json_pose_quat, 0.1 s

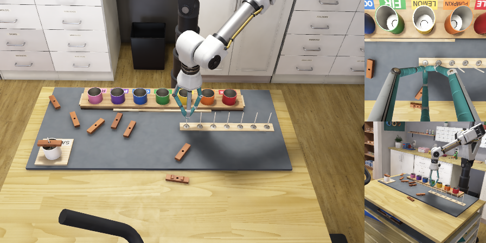R 155 -616 941, 0 0 -100, 97 -24 0, 0, tips 0 -7 200, 5 3 200, -5 3 200. Base. Camera 334 -1473 1818, -15 67 -72, 97 26 3
{"arm": {"position": [0.155, -0.616, 0.941], "rotation": [0.000, -0.786, -0.618, 0.002], "gripper": 0.000, "thumb": [0.000, -0.007, 0.200], "index": [0.005, 0.003, 0.200], "middle": [-0.005, 0.003, 0.200]}, "base": [0.000, 0.000, 0.000]}

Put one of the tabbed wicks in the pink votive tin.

{"arm": {"thumb": [0.000, -0.006, 0.200], "index": [0.002, 0.001, 0.198], "middle": [-0.002, 0.002, 0.200]}}
